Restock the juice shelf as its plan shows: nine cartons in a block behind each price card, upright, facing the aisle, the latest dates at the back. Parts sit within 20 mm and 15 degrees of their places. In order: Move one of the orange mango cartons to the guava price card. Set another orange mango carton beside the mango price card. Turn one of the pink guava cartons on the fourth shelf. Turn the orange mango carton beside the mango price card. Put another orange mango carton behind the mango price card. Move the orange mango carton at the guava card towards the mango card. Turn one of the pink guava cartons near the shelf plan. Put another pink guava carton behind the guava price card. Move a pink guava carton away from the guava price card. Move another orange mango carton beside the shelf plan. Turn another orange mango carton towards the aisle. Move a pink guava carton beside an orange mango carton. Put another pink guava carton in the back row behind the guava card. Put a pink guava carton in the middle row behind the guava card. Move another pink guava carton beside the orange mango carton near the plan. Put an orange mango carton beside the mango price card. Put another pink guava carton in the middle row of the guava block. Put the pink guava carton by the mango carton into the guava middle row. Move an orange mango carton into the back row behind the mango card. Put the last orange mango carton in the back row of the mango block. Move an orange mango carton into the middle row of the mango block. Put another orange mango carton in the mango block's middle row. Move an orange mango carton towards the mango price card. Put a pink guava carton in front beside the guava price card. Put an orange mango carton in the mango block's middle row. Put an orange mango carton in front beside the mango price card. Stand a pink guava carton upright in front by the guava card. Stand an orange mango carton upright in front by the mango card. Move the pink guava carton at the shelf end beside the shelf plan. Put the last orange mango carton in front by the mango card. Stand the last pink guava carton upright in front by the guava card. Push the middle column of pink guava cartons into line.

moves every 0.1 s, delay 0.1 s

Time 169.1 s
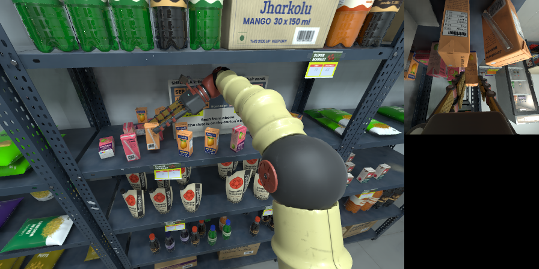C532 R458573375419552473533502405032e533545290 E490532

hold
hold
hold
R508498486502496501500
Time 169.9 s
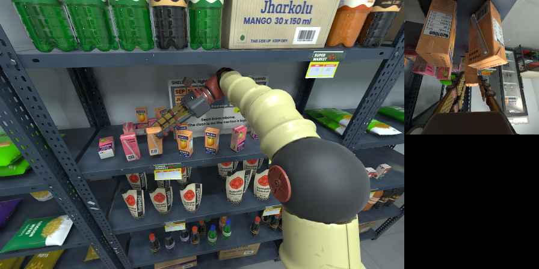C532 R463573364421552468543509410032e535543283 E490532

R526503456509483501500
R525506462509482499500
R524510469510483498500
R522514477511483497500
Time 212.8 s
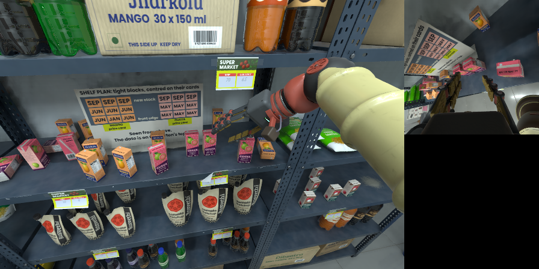C532 R515568357443567547575566497058e537539223 E490532

R499500522495511515500
R500500524494511515500
R500502528494511514500
R499503531493511513500
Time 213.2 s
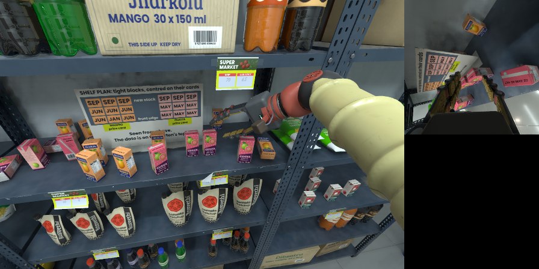C532 R514569367437558552557580479058e538538228 E490532

R499505534491511512500
R498507537489511511500
R496508538488509511500
R494507538488508511500
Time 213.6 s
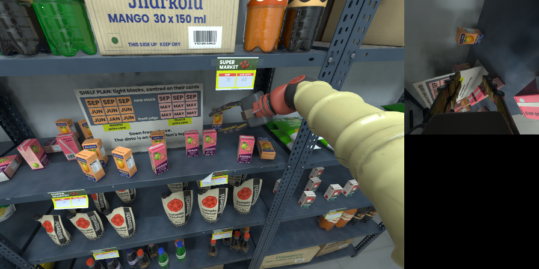C532 R513572383436556553538583459058e540537241 E490532

R492506536487506511500
R490504533486504510500
R489503531485503510500
R488501527485502510500
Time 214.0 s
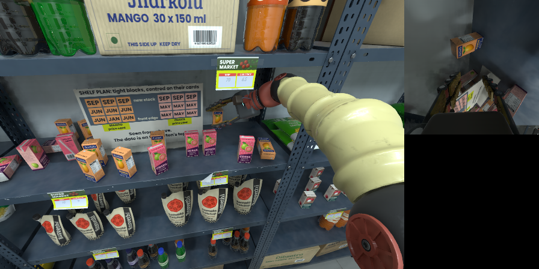C532 R509575399431556546521576439058e543537260 E490532

R488500523484501510500
R487499520484500509500
R486498517484499508500
R486498514484499508500
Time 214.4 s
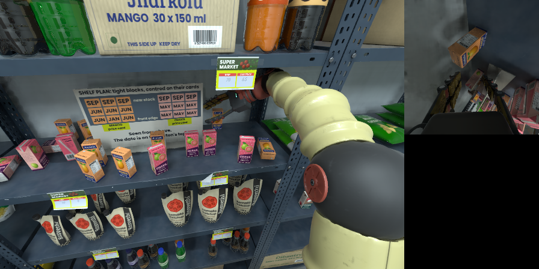C532 R503576409424557533511560421058e545541280 E490532

R486498510483499508500
R485498508483499508500
R483497506483498508500
R482498503483498507500
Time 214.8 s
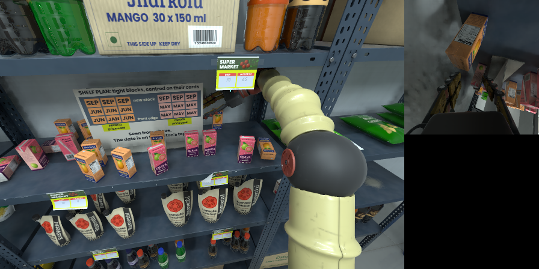C532 R496575414418555517507538408058e545547296 E490532

R482498499484498507500
R484498496485498506500
R487498494487499505500
R490498494490499504500
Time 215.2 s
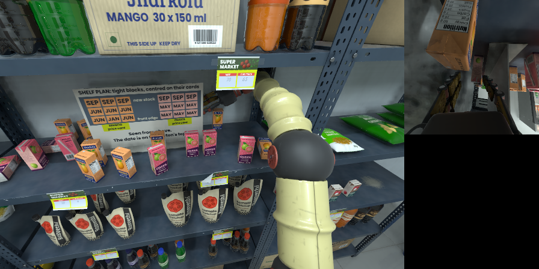C532 R489575414413550501507515401058e545553307 E490532

R494498496
R499499498499500501500
hold
R501498499
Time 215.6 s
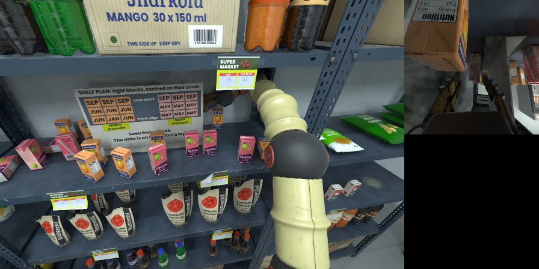C532 R487575413412547498507509401058e544555309 E490532

hold
hold
hold
hold
R496499496497501502500
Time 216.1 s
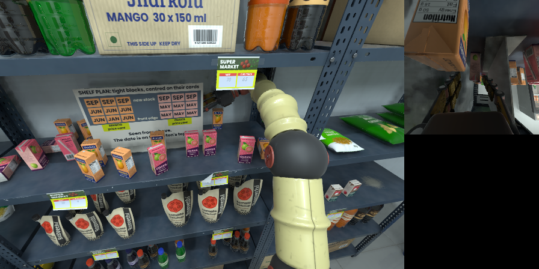C532 R487575413412547498507509401058e544555309 E490532

R492500494494501503500
R491501493494501503500
R491501493495501503500
R488503495497501502500
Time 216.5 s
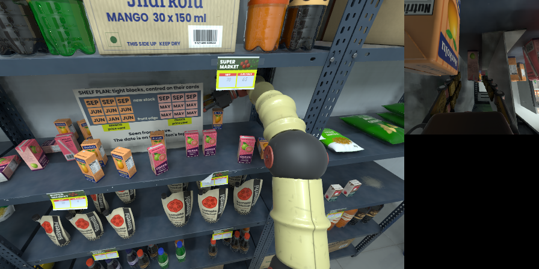C532 R484576411410544496506503400058e543554309 E490532

R485505497
R486505498
R490503498
R496501498
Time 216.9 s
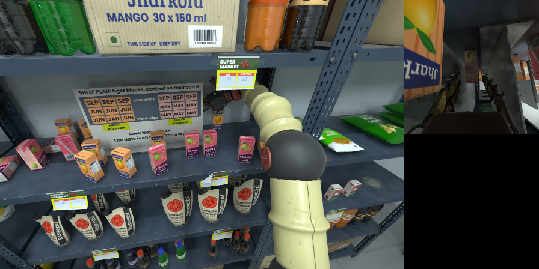C532 R478578410409542496505500400058e541554308 E490532

hold
hold
R501498499500500500460
R501498499500500500460
R501498499500500500460
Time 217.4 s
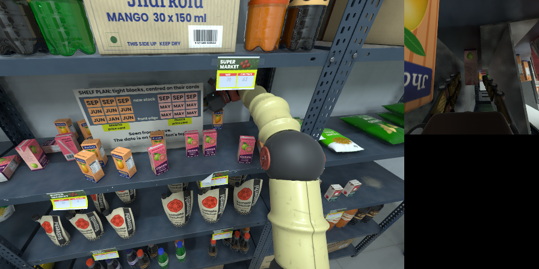C532 R477579410409542496505500400058e541554308 E490532

hold
R501498498500500500460
R501498498500500500460
R500498499500500500462
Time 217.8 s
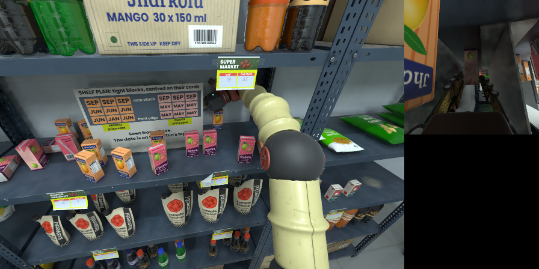C532 R477579410410542496505500400038e541554308 E490532

R500499499
hold
hold
R501497499
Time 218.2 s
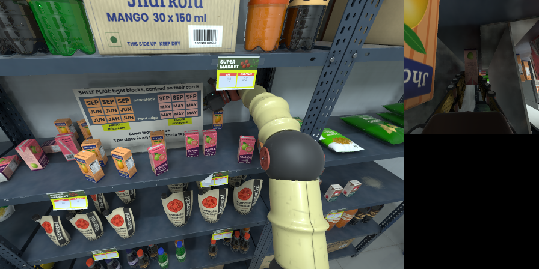C532 R477579410410542496505500400032e541554308 E490532

R502491499501500500500
R503484499502500500500
R507484500504500500500
R509489501506500501500
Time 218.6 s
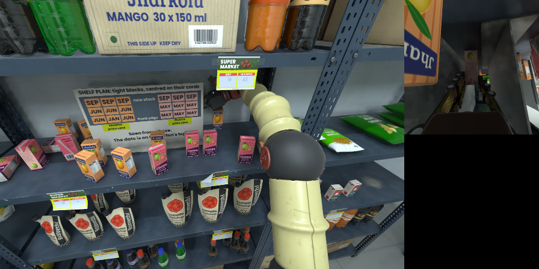C532 R477576410410543496505501400032e541554307 E490532

R507494501
hold
hold
R500498498501500500500
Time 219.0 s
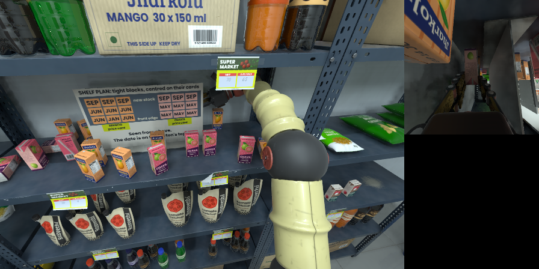C532 R479573411409542498505506400032e542553307 E490532

R501498498
hold
hold
R505497500505500500500
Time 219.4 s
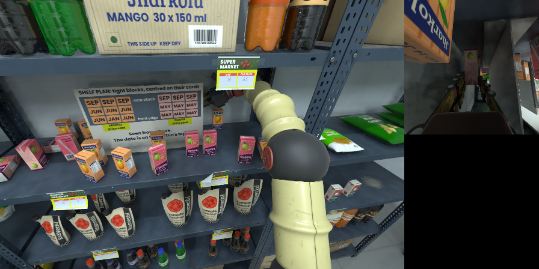C532 R479573411410543499505507400032e542553307 E490532

R510496501510500499500
R515494500515501498500
R516494500518501498500
R516493500519501498500
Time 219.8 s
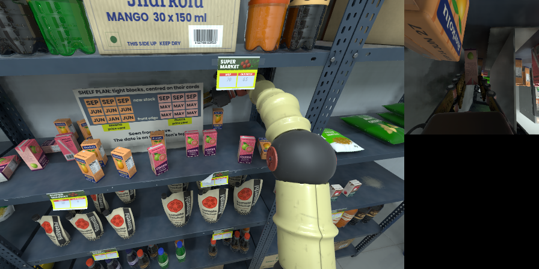C532 R483573412410544505505520402032e543551303 E490532

R516493500519501497500
R514492499518501496500
R513491497519501496500
R512491495519501496500
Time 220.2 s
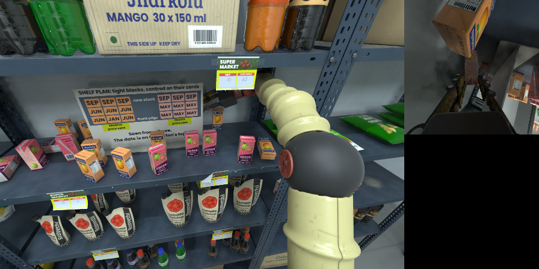C532 R489570412412544518505547412032e544547294 E490532

R511491494519501496500
R509490494518501495500
R508490494518501494500
R509491494518502494500
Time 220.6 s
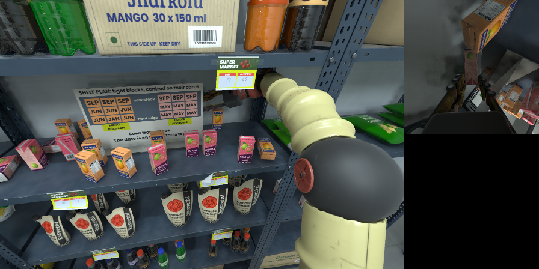C532 R494567411415542532508570429032e544542284 E490532

R510491494518502494500
R511491493518502493500
R512492493518502492500
R513492492517503492500
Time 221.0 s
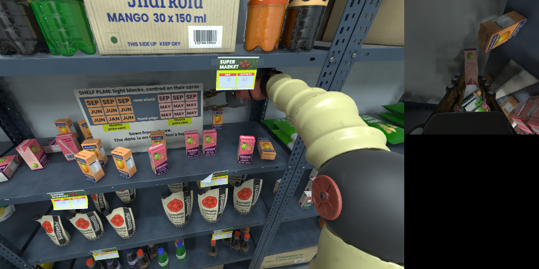C532 R498564409420539546514586450032e544539272 E490532

R515493491516503491500
R517495489516502489500
R519496487515501488500
R519497483514501487500
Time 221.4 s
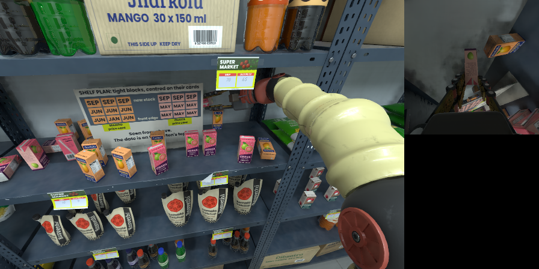C532 R504562405427537558525593473032e543538261 E490532

R519498480514500487500
R518498474513498486500
R515499469512496485500
R510499464512495486500
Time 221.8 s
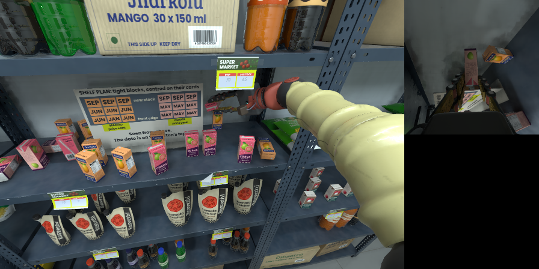C532 R512562397434537566543590493032e541537248 E490532

R504499461511493486500
R500498459510492486500
R497499460509491486500
R493500462508490486500
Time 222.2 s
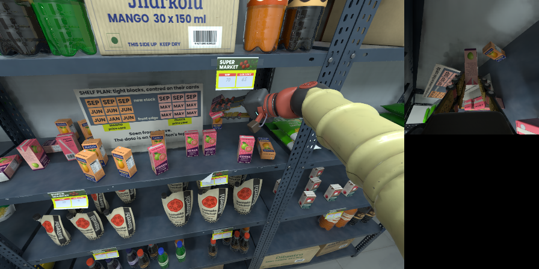C532 R515562381436539566561578513032e538539233 E490532

R491500464507490485500
R489501467507490485500
R487501470506490485500
R486501474505490484500
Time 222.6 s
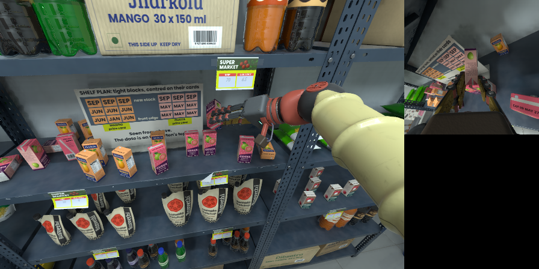C532 R511563366437546562574560531032e536541220 E490532

R486501478504490484500
R486501481504489484500
R486501483504489484500
R485500485503490485500
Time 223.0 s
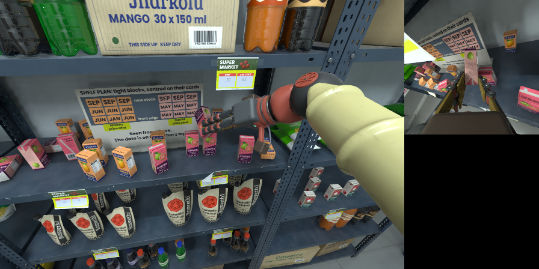C532 R504564356440557556580538546032e539542215 E490532

R486500488503491486500
R493500493502494491500
R499498497
hold
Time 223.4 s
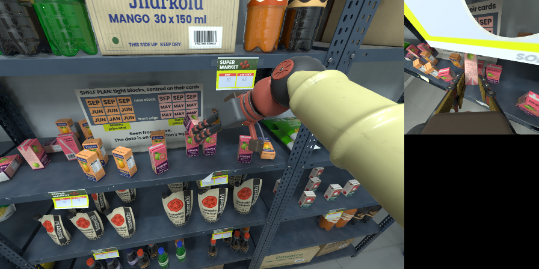C532 R498565352447567552580519557032e544542214 E490532

hold
R495500495502496494500
R488502491503492487500
R486503491503490484500
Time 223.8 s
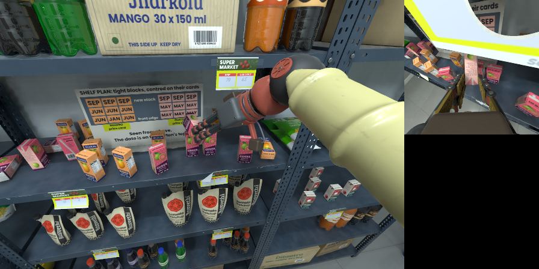C532 R497565351447568551579516560032e545542215 E490532

R488503492502490484500
R491503494502490484500
R493503495502491484500
R494504496502491484500
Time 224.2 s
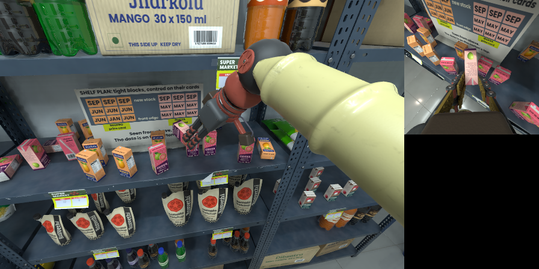C532 R492567348459579547570494571032e550540220 E490532

R496504498502491484500
R499503500501491483500
R501503500500491483500
R503503501500491484500
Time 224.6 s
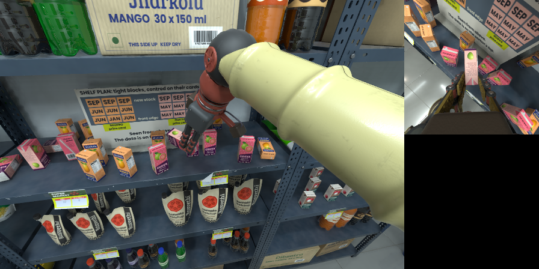C532 R489570347475586544556476579032e551539227 E490532

R504503500500491484500
R504501500499492483500
R503501500499492483500
R503501500499491483500
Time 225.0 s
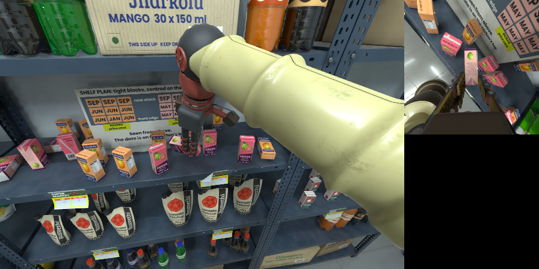C532 R490571348493591541538464586032e549537235 E490532

R503500499499491483500
R503498498499491484500
R503498499499491484500
R504498500499491483500
